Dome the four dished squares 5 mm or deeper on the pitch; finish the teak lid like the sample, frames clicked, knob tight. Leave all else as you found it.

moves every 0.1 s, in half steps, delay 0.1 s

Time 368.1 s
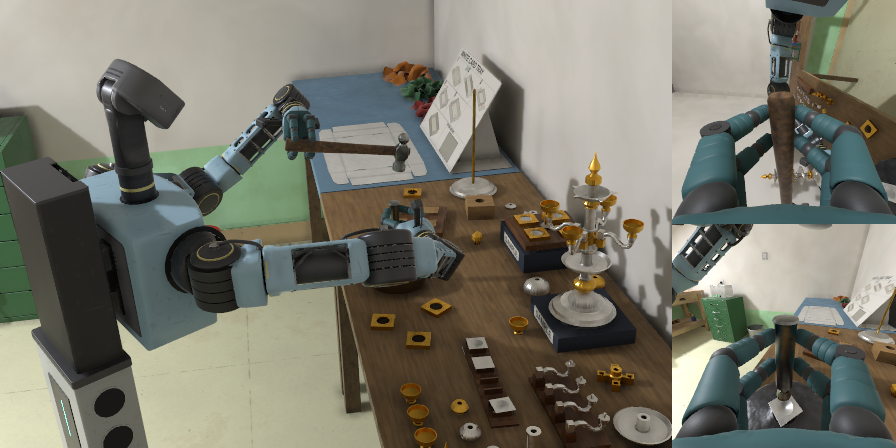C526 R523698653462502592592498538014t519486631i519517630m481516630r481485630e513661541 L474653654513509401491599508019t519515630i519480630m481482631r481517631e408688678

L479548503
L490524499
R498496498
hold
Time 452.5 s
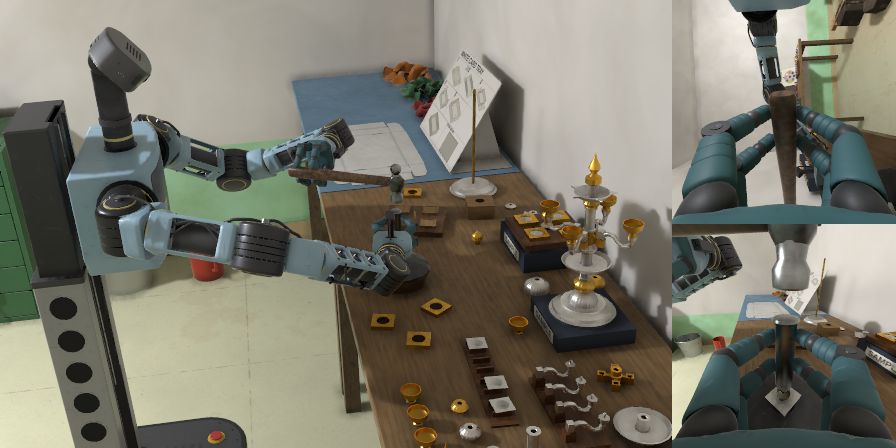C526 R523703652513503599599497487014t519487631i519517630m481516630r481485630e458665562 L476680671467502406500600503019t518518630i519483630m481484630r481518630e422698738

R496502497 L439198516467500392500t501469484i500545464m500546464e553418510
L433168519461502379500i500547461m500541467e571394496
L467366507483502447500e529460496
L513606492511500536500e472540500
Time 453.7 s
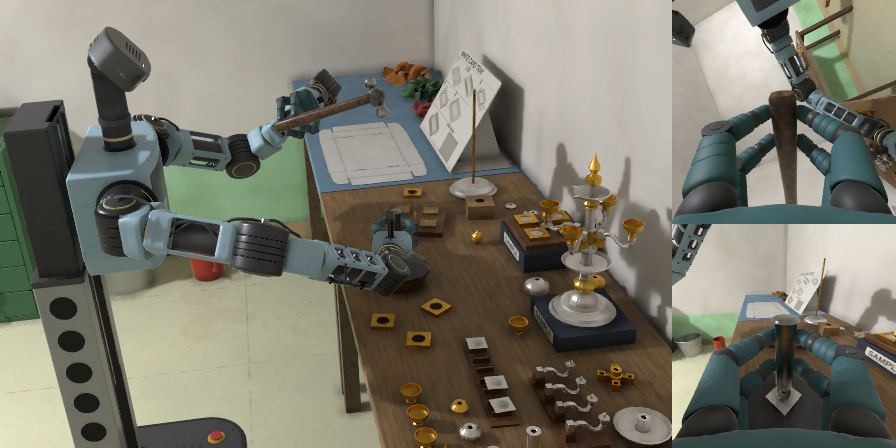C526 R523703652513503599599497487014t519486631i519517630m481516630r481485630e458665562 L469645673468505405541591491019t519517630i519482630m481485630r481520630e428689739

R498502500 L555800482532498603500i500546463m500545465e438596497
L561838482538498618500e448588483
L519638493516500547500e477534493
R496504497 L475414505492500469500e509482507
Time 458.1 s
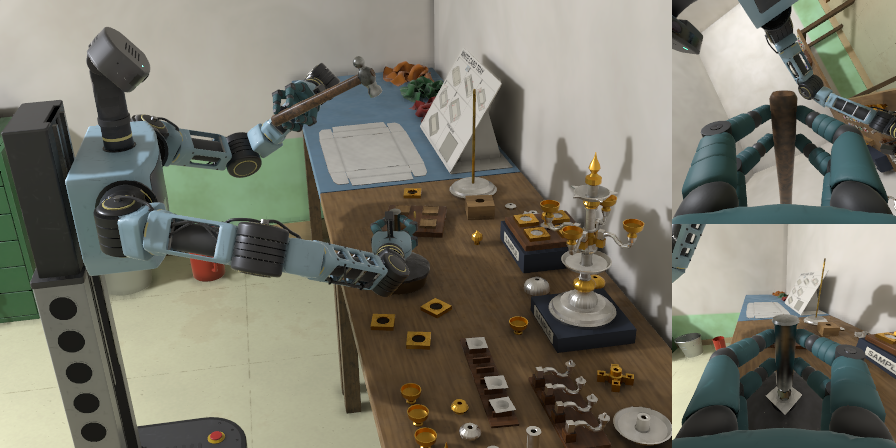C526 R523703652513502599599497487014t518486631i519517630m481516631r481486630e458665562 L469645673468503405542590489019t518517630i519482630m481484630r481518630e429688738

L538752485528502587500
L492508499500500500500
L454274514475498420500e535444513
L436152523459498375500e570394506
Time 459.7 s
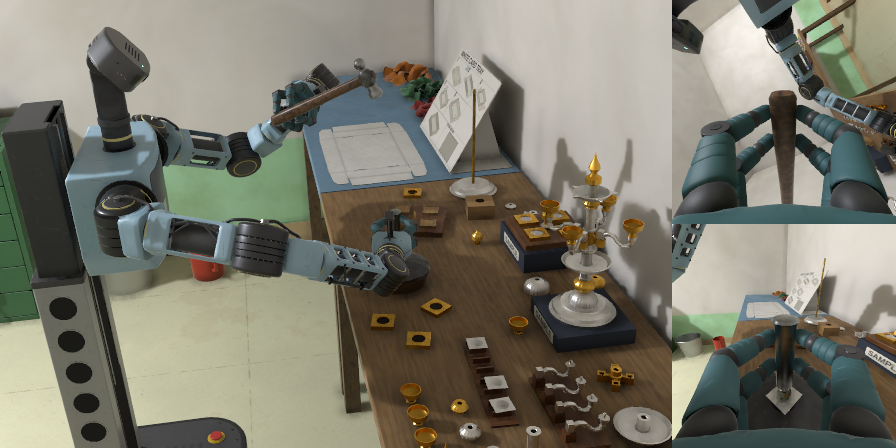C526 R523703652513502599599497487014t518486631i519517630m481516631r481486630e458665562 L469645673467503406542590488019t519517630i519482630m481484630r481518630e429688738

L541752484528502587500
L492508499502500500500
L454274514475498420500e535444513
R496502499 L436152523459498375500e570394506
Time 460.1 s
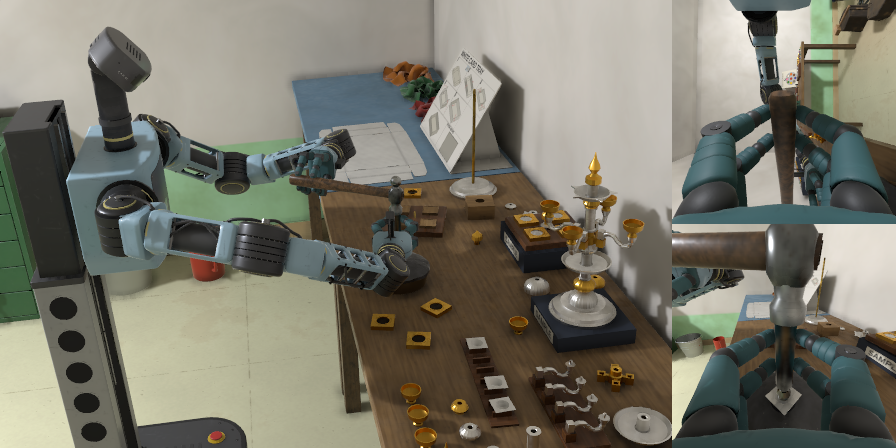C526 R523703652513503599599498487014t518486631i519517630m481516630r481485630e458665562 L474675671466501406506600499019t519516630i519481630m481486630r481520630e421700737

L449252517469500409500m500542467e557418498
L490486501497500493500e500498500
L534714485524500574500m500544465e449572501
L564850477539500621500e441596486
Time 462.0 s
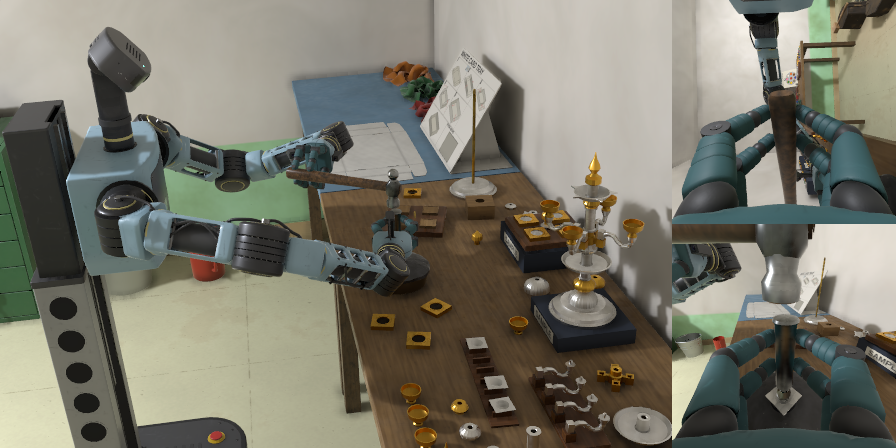C526 R523703652513503599599498487014t518486631i519517630m481516630r481485630e458665562 L474676671466501406505600500019t519517630i519481630m481485630r481519630e421699738

hold
hold
hold
L484426502492500471500
L469346506484498441500
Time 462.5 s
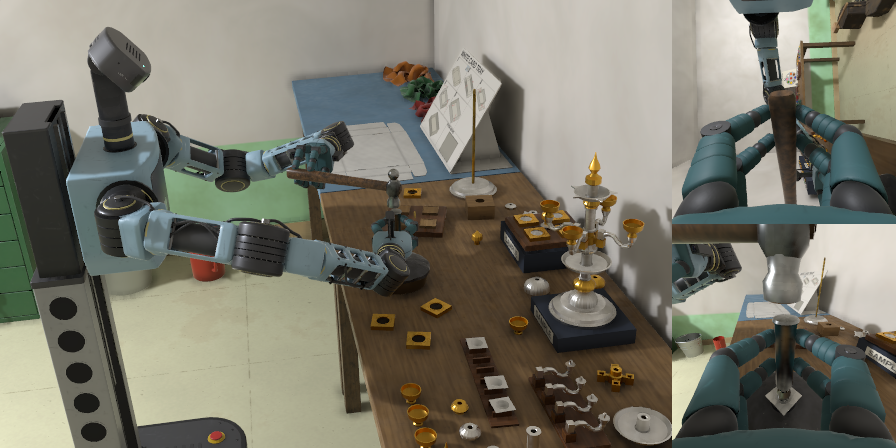C526 R523703652513503599599498487014t518486631i519517630m481516630r481485630e458665562 L474676671466501406505600500019t519517630i519481630m481485630r481519630e421699738

R496502497 L452252509471498407500m500543467e552426501
L448236513466500398500e566406491
L477400505486500460500e525466495
L517622492510500540500e469544502
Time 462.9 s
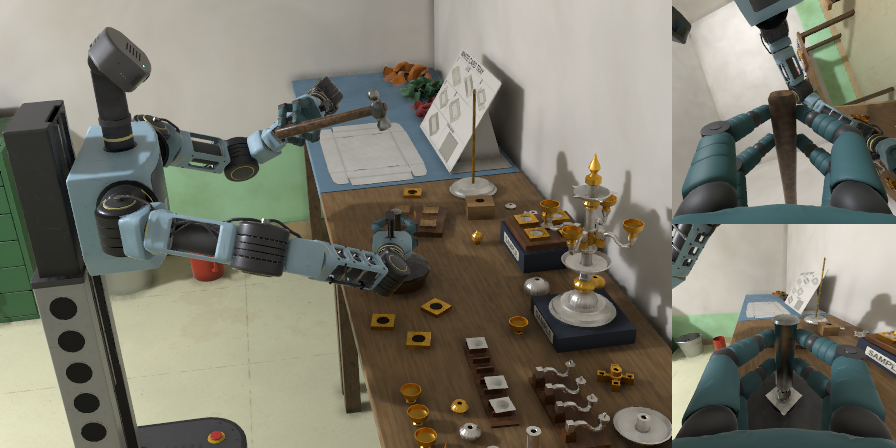C526 R523703652513503599599498487014t518486631i519517630m481516630r481485630e458665562 L469643672468504405544589489019t519517630i519482630m481485630r481519630e428689738

L555806482533500606500m500545465e436598497
L559840482538500618500e446588482
L517638492516500547500e477534495
L471384506488500458500e515472508
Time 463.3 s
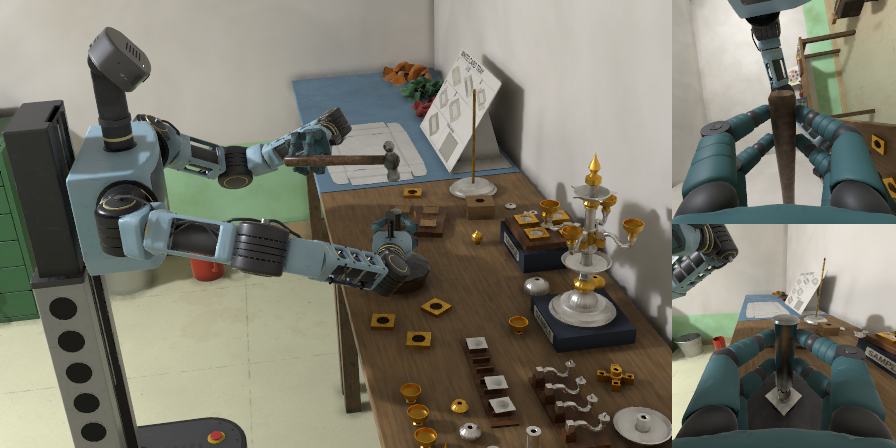C526 R523703652513503599599498487014t518486631i519517630m481516630r481485630e458665562 L475675671467502406507600500019t519516630i519481630m481484630r481519630e422698738

L441198516469498393500m500547464r500454461e555418508
L435168519463500380500m500542467r500450459e576392495
L467366507483500447500e531458496
L513606492509500536500e471540502
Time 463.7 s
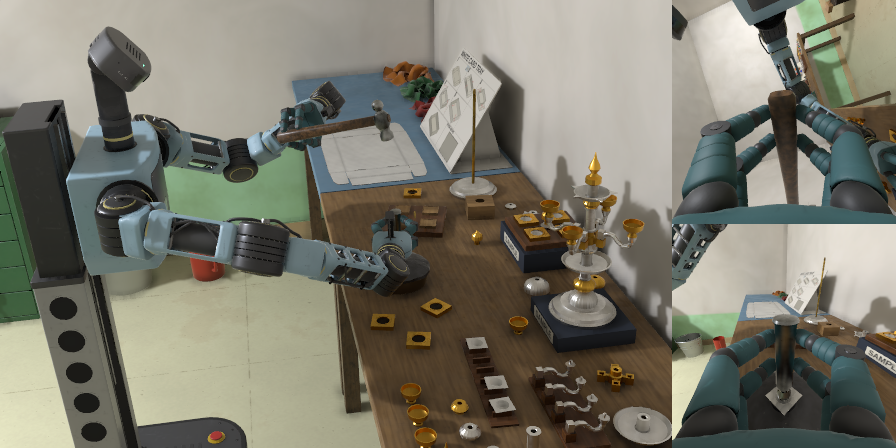C526 R523703652513503599599498487014t518486631i519517630m481516630r481485630e458665562 L469645672468505405542590490019t519517630i519482630m481485630r481520630e428689738

L555800484532498603500m500545464e436596497
L561840482536500618500e446588482
R498504500 L517638492516500547500e477534495
R496502497 L469384504488500458500m500544466e517472508
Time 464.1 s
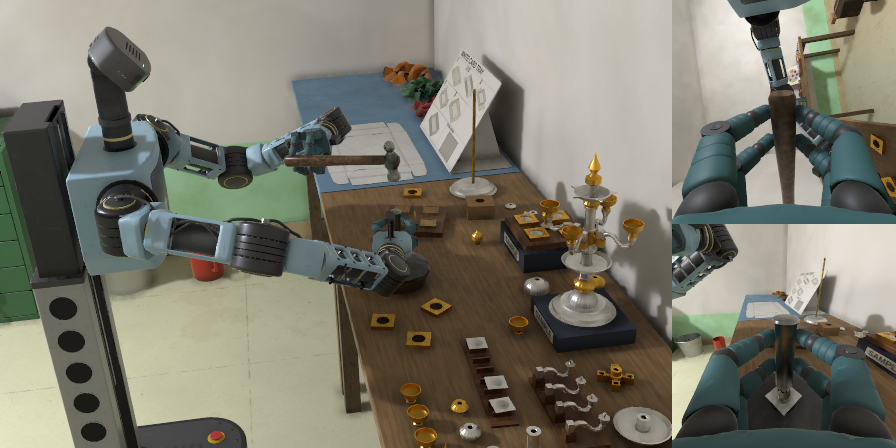C526 R523703652513503599599498487014t518486631i519517630m481516630r481485630e458665562 L475675671467502406507600500019t519517630i519481630m481484630r481519630e422698738

L441198514469498393500m500546464r500454461e555418510
L435168519463500380500m500542467r500450459e576392495
L469366508483500447500e531458494
L513606494509500534500e472540500
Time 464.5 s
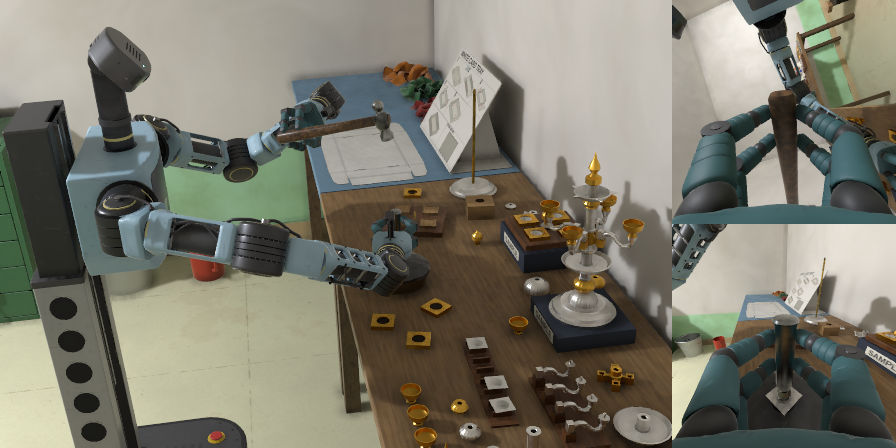C526 R523703652513503599599497487014t518486631i519517630m481516631r481485630e458665562 L469645672468505405542590491019t519517630i519482630m481485630r481520630e428689738

L555800484532500603500m500545465e438594497
L559838484536500618500e448588483
R498504500 L517638492515500549500e477534495
L471382504488500458500e515474508
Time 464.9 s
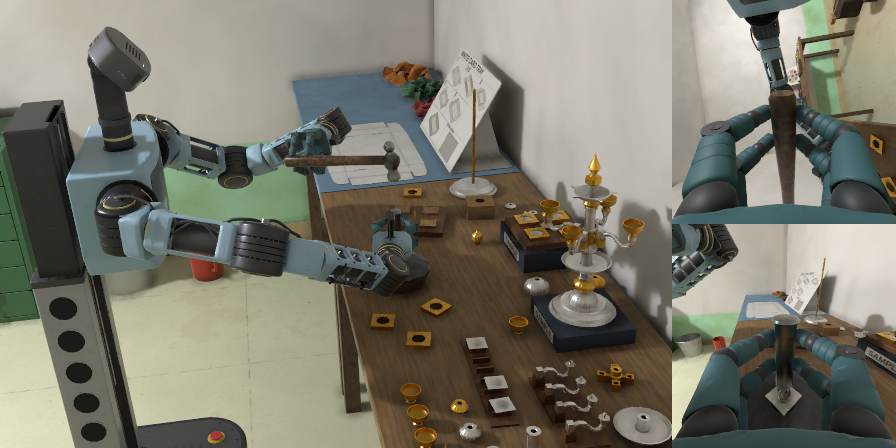C526 R523703652513503599599497487014t518486631i519517630m481516630r481485630e458665562 L475675671467503406507600500019t519517630i519482630m481485630r481519630e422698738

R496502497 L441198514469498393500m500547464r500454461e555418510
L435168519463500378500m500542467r500450459e576392495
L467366507483500447500e531458496
L513606494509500536500e472540500
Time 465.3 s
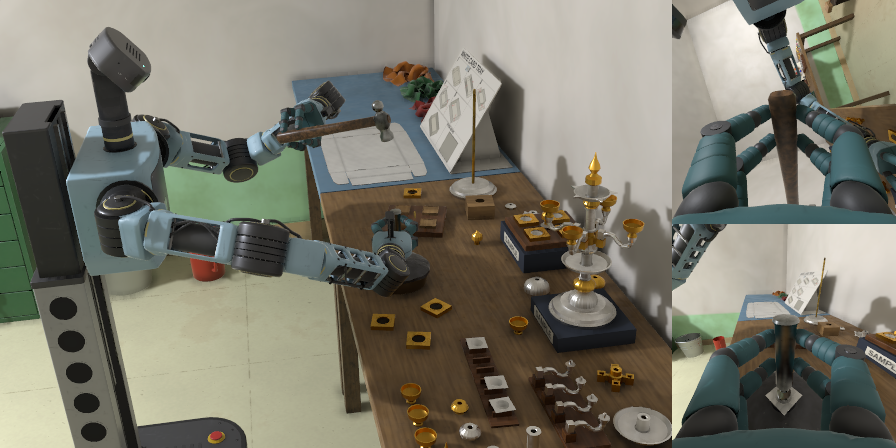C526 R523703652513503599599497487014t518486631i519517630m481516630r481485630e458665562 L469645672468505405542590491019t519517630i519482630m481486630r481520630e428689738

R498502500 L555800484531498605500m500545464e436596497
L561838482536500618500e446588482
R498504500 L517638492516500547500e477534495
L471384504488500458500m500544466r500451460e517472508
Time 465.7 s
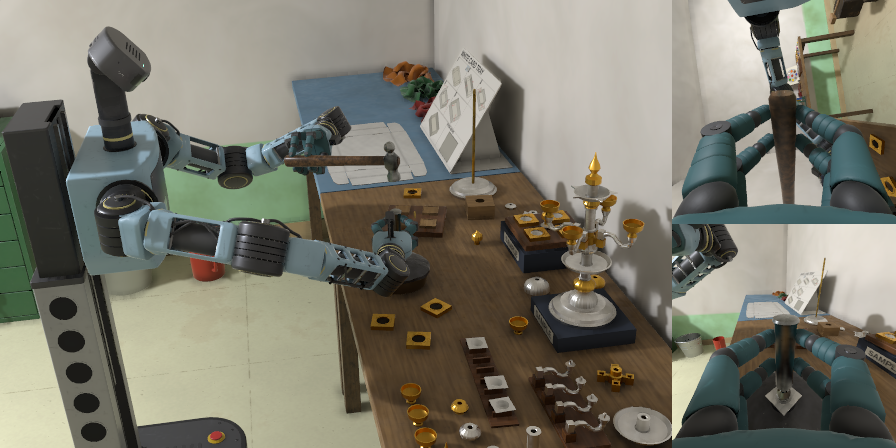C526 R523703652513503599599498487014t518486631i519517630m481516630r481485630e458665562 L475675671467503406507600501019t519517630i519482630m481485630r481519630e422698738

R496502497 L441198516469500393500m500547464r500454461e555416510
L435168519463502378500m500542467r500450459e576392493
L467366507483502447500e531460494
L513606492509500536500e471542502
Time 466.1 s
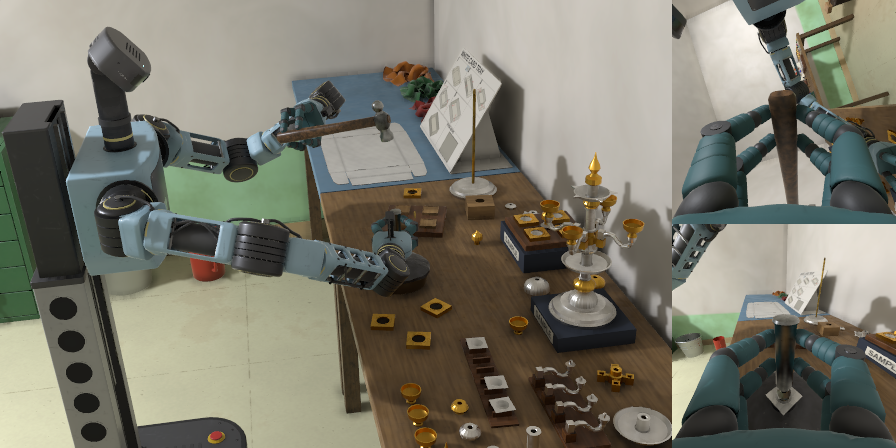C526 R523703652513503599599498487014t518486631i519517630m481516630r481485630e458665562 L469645672468505405542591491019t519517630i519482630m481486630r481520630e428689738

R498502500 L555800484531498605500m500545465e436598499
L561838484536498618500e446588484
L517638492516500547500e475534494
L471384504488500456500e515472506
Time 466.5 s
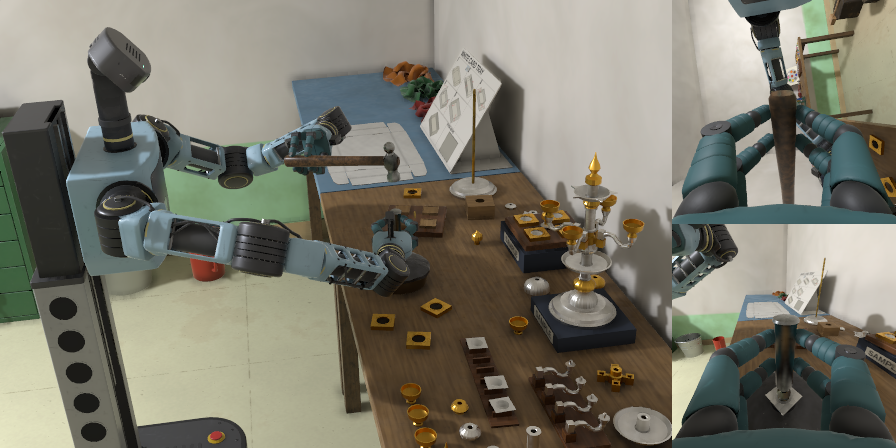C526 R523703652513503599599498487014t518486631i519517630m481516630r481485630e458665562 L475675671467503406506600501019t519517630i519482630m481485630r481519630e422698738

L441198514469500391500m500547463r500454461e555416508
L435168519463500378500m500542467r500450460e576392495
L467366507483502449500e529460496
L513606494509500536500e471542502
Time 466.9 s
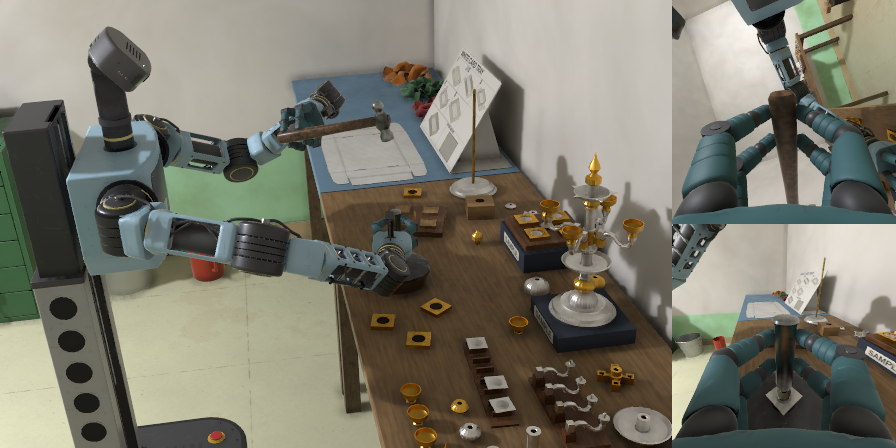C526 R523703652513503599599498487014t518486631i519517630m481516631r481485630e458665562 L469645672468506405542590491019t519517630i519482630m481486630r481520630e428689738

L555798484531498605500m500545464r500452459e436596497
R500504500 L561838482536498618500e446588484
L517638492516500547500e477534495
L471384504488500458500e515474508
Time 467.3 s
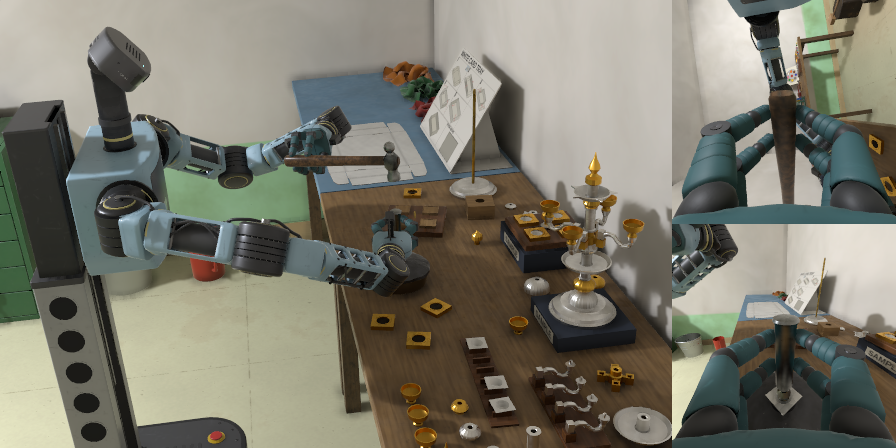C526 R523703652513503599599498487014t518486631i519517630m481516630r481485630e458665562 L475674671467503406507600501019t519517630i519482630m481484630r481519630e422698738

R496502497 L441198516469500393500m500547463r500454461e553418510
R496500499 L435168519461502377500m500542467r500450460e574392494
L467366507483502447500e529460496
L513606492509500536500e471542502
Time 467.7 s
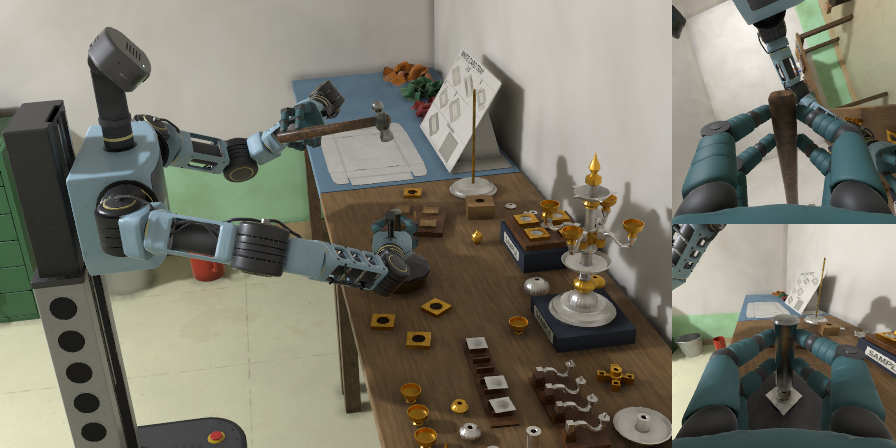C526 R523703652513503599599498487014t518486631i519517630m481516630r481485630e458665562 L469645672468505405542591491019t519517630i519482630m481485630r481520630e428689738

R498502500 L555800484531498605500m500545464r500452459e436598497
R500504500 L561838482536498618500e446590482
L517638492516500547500e477534495
L473414502492500469500m500544466r500451460e509482507
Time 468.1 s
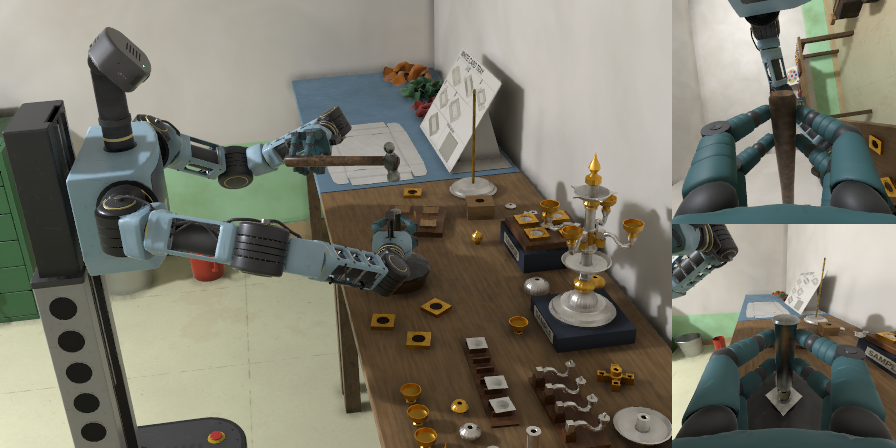C526 R523703652513503599599497487014t518486631i519517630m481516630r481485630e458665562 L475675671467503406506600501019t519517630i519482630m481485630r481519630e422698738

L471384504492500458500i500545463m500547463r500454461e510474512
R496502497 L492484501499500492500i500547462m500542466r500450459e502496502
R498502500 L508560497506500517500e493514495
L510552499504500517500e495512495
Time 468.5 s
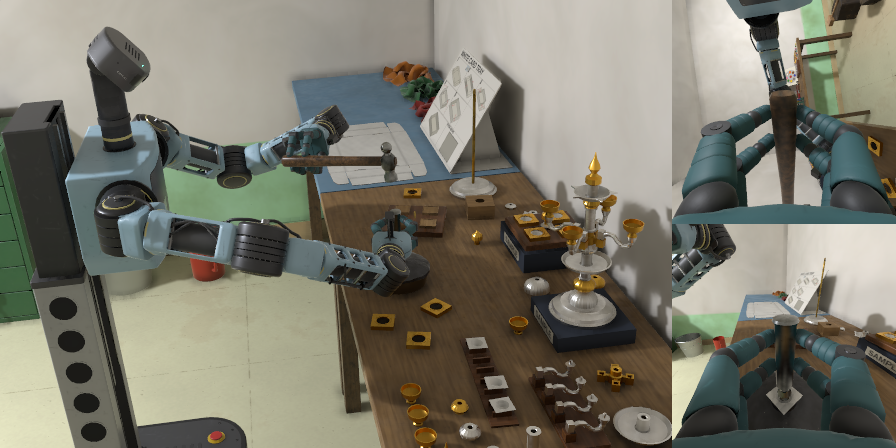C526 R523703652513503599599497487014t518486631i519517630m481516631r481486630e458665563 L472668671467505406514599500019t519517630i519482630m481485630r481519630e422697739

Le499504496
L496504499498500498500
hold
L498498498
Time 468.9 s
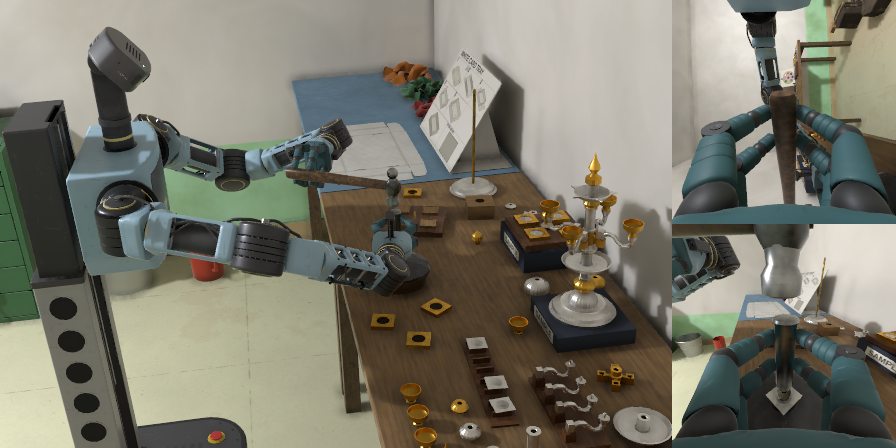C526 R523703652513503599599497487014t518486631i519517630m481516630r481485630e458665562 L474675671467504406505600502019t519517630i519482630m481485630r481519630e421699738

L492460503492500483500
L480392509484500459500e518476505
L467304518470502427500e538448503
L452226522462502396500e566410491
